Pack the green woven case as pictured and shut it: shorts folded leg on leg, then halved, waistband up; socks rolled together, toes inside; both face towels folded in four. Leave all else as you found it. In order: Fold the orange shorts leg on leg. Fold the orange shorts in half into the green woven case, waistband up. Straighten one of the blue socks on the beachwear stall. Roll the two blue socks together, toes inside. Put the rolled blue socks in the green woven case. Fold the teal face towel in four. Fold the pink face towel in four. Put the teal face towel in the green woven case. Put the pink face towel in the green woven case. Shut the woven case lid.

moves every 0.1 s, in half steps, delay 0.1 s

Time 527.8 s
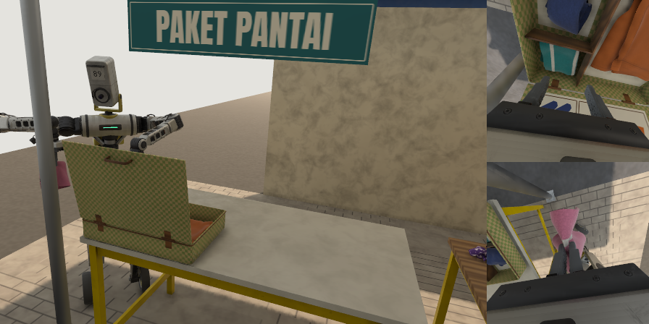C516 R270638661500600500406500533007e199591675 L374651626487593464594500467069e411583709

B497500530
R502498500 L504500502 B495500547
B494500559
B494500566
R502500500 L502500500 B494499568
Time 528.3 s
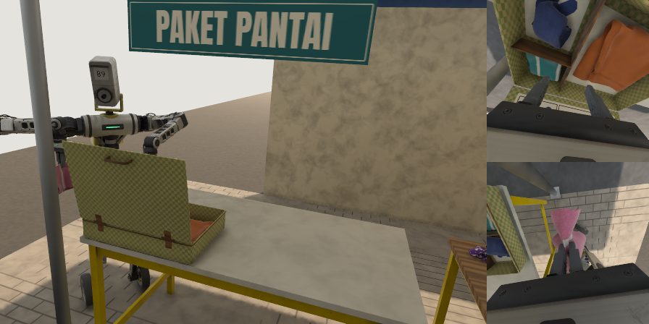C516 R283638658500600500402500519007e209591664 L392651640493593463598500481069e415583724

B494499566
B495500559
R498500500500498500500 L498500500 B496500548
B497500533
L498500498 B498500516
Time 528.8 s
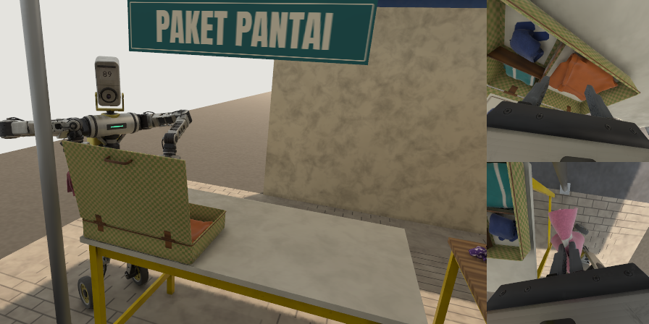C516 R302638658500600500400500497007e230591646 L413651663501593462600500503069e417583752

R496500500 L496500496
R498500500
hold
hold
hold
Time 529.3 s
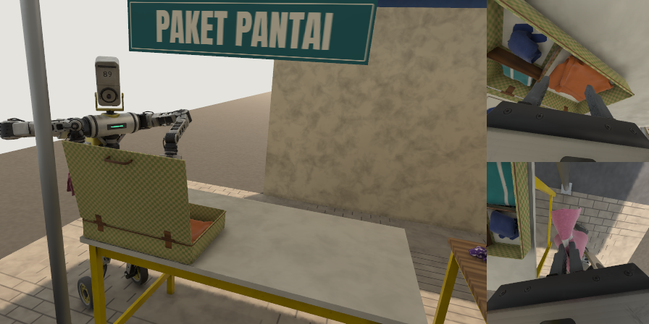C516 R303638658500600500400500496007e233591645 L413651664502593462600500504069e416583755

hold
hold
hold
hold
hold
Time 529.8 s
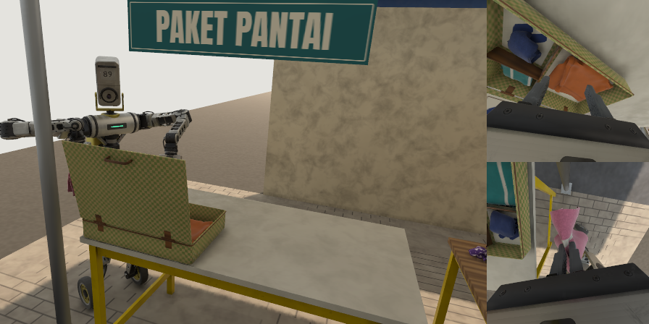C516 R303638658500600500400500496007e233591645 L413651664502593462600500505069e416583755

hold
hold
hold
hold
hold
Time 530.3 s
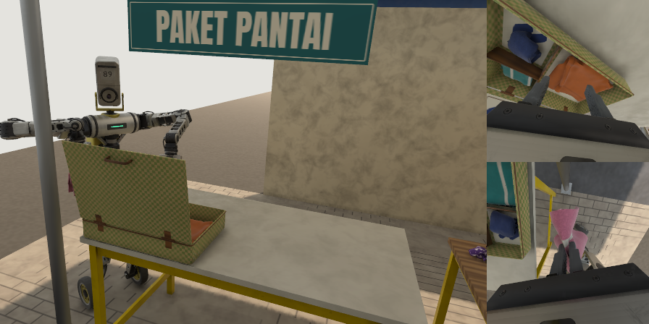C516 R303638658500600500400500496007e233591645 L413651664502593462600500505069e416583755

hold
hold
hold
hold
hold
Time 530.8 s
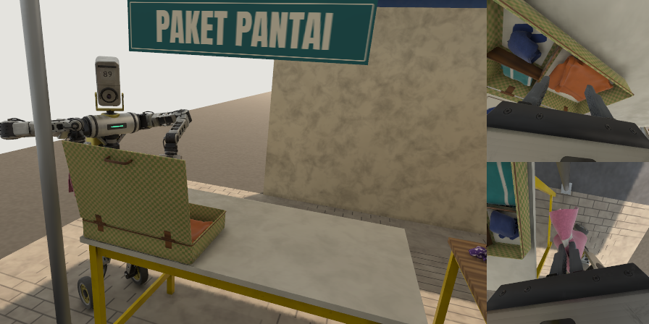C516 R303638658500600500400500496007e233591645 L413651664502593462600500505069e416583755

hold
hold
hold
R504504492500502500500
R511508484500508500500
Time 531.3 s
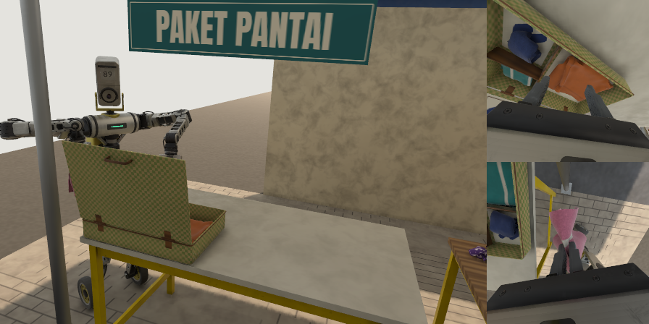C516 R303638658500600500400500496007e233591645 L413651664502593462600500505069e416583755

R519514475500512500500
R523518469500514500500
R524518465500518500500
R524518465498518500500
R524520465500518500500
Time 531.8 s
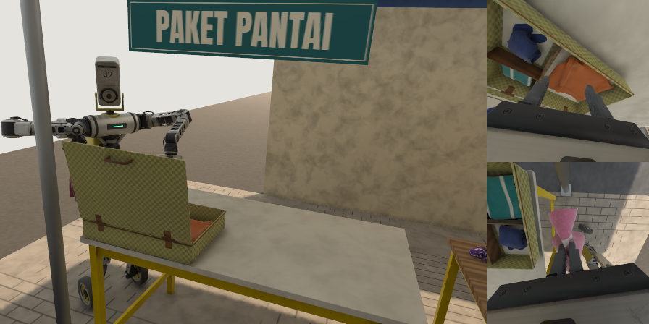C516 R309642650500600500400500509007e237589643 L413651664502593462600500505069e416583755

R524520465500520498500
R524520465500520498500
R522522467498518500500
R522522467498518500500
R522520465500518500500e523504489
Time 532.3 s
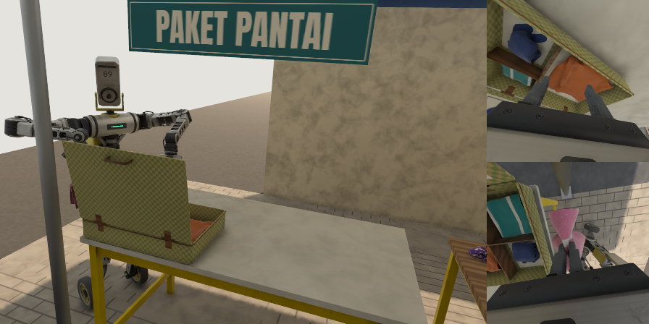C516 R315648641500600500403500525007e243587640 L413651664502593462600500505069e416583755

R522520465500512500500e521508489
R522522465500506500500e521508489
R522522467e527502489
R520524467e524498491
R517522471
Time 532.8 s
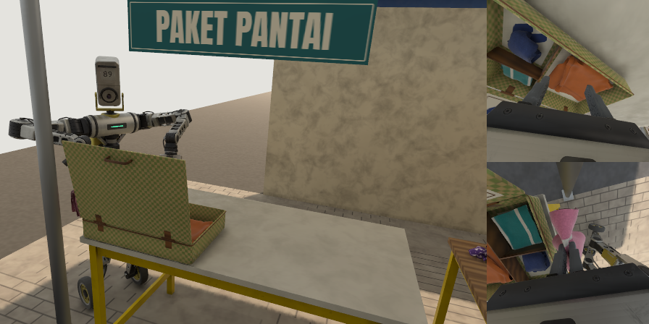C516 R321654632499600500405499532007e249587637 L413651664502593462600500505069e416583755

R515516475
R511512480
R507508486
R504504494
R502502498500502498500
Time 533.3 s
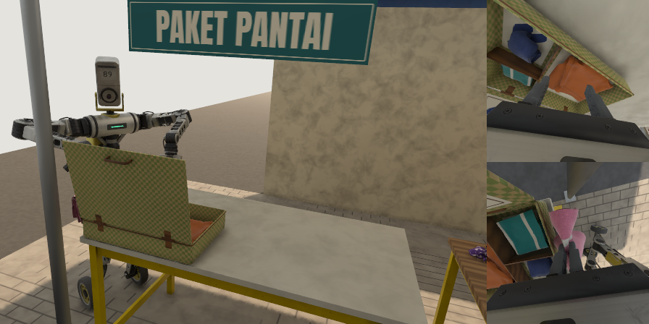C516 R324658626500600500405499532007e254587635 L413651664502593462600500505069e416583755

hold
R500500500500502500500
hold
hold
R498500500500502500500
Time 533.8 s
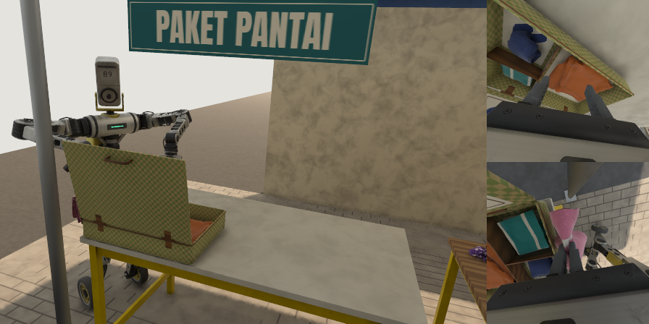C516 R324658626500600500405500533007e254588635 L413651664502593462600500505069e416583755

hold
hold
hold
hold
hold
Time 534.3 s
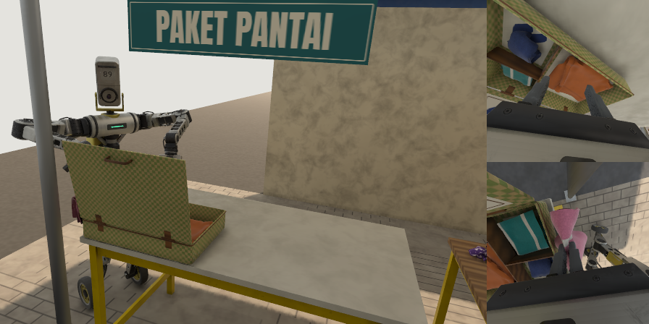C516 R324658626500600500406500533007e254588635 L413651664502593462600500505069e416583755

hold
hold
hold
hold
hold
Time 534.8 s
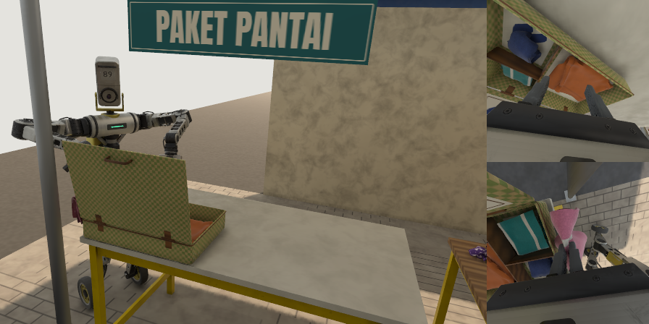C516 R324658626500600500406500533007e254588635 L413651664502593462600500505069e416583755

hold
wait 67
R502500500
R508504498
R514508495
R520512491500502500500
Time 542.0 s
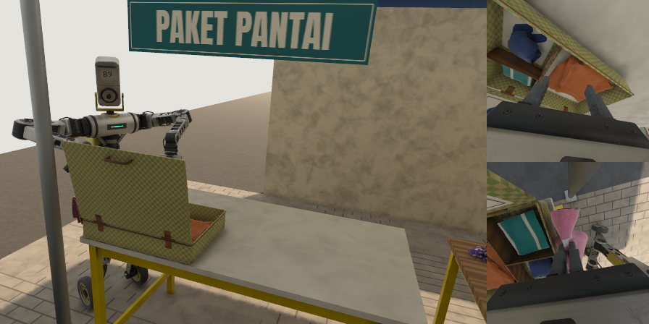C516 R325659626500600500406500533007e255588635 L413651664502593462600500505069e416583755

R529516487
R533518485
R533518485
R531516487498502500500
R531514487
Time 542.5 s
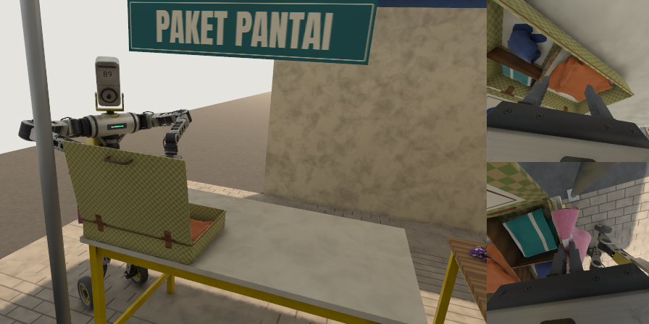C516 R333663622500600500406500534007e263588633 L413651664502593462600500505069e416583755

R533514487500502500500
R535516488
R535514488
R533512487e538498500
R535512488
